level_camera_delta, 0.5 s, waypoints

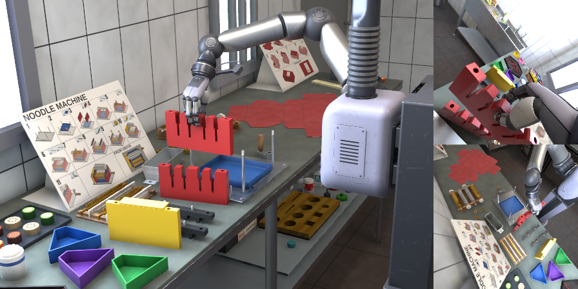R -64 480 1476, 0 100 0, -51 0 -86, 14, tips 12 26 104, 19 52 105, 6 52 105, -9 36 47. Base. Camera 714, -1 35 94, 100 3 0

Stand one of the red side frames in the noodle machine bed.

R543495570500502500487t503528488i498485494m499488494r500500500 B500500500
